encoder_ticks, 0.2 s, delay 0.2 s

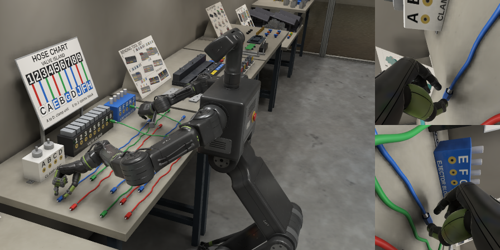R joints 68 45 -88 114 14 -100 51, 504 -280 876, 9 -67 -73, 100 5 8, 9, tips 16 31 124, 16 65 125, 6 43 73, -10 41 66, -21 39 59. L joints 69 70 -89 110 17 -75 46, 503 454 877, 6 67 -74, -100 0 -8, 9, tips 15 -30 124, 16 -63 125, 6 -44 73, -10 -40 65, -21 -39 59. Torso joints 392. Base. Camera -368 1544 1804, 31 -85 -43, -93 -36 5
2816,2563,1050,3343,2212,906,2632,9,16,31,124,16,65,125,6,43,73,-10,41,66,-21,39,59,2832,2839,1038,3297,2243,1198,2568,9,15,-30,124,16,-63,125,6,-44,73,-10,-40,65,-21,-39,59,392,0,0,2048

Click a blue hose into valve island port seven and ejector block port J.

2808,2556,1026,3328,2199,922,2655,11,15,27,124,15,66,125,7,43,74,-10,40,66,-21,39,59,2812,2827,1032,3281,2222,1206,2590,12,15,-28,124,16,-66,126,7,-43,73,-10,-40,66,-21,-40,60,392,0,0,2048
